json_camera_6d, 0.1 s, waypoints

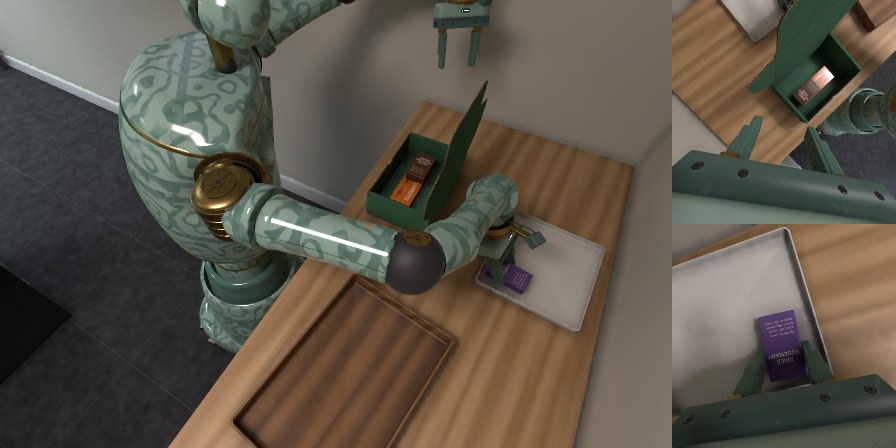R 373 101 863, 36 74 57, -61 65 -45, 48. L 282 -379 910, 6 85 53, -100 8 -1, 60. Base. Camera 794, -4 -59 -81
{"right": {"position": [0.373, 0.101, 0.863], "rotation": [0.703, 0.182, -0.687, -0.611, 0.649, -0.453], "gripper": 0.048}, "left": {"position": [0.282, -0.379, 0.910], "rotation": [0.051, 0.525, -0.850, -0.997, 0.075, -0.014], "gripper": 0.060}, "base": [0.000, 0.000, 0.000]}

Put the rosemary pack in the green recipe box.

{"right": {"position": [0.373, 0.100, 0.863], "rotation": [0.703, 0.182, -0.688, -0.611, 0.649, -0.453], "gripper": 0.039}, "left": {"position": [0.282, -0.379, 0.909], "rotation": [0.057, 0.525, -0.849, -0.997, 0.080, -0.017], "gripper": 0.060}, "base": [0.000, 0.000, 0.001]}
